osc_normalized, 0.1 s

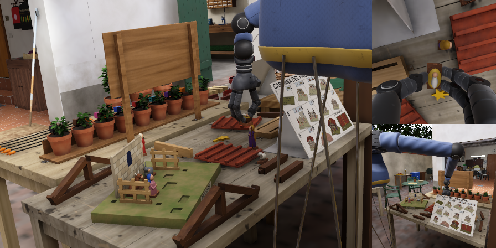R 710 -435 118, 1 2 -100, 21 98 3, 20, tips 0 -21 176, 15 22 178, -15 22 178. Base. Camera -355 817 554, 73 -64 -26, -67 -73 -9

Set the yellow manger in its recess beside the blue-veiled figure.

[-0.030, 0.148, 0.083, -0.001, -0.007, -0.078, 0.93, 0.000, 0.000, 0.000, 0.000, 0.000, 0.000, 0.000, 0.000, 0.000, 0.000, 0.000, 0.000]
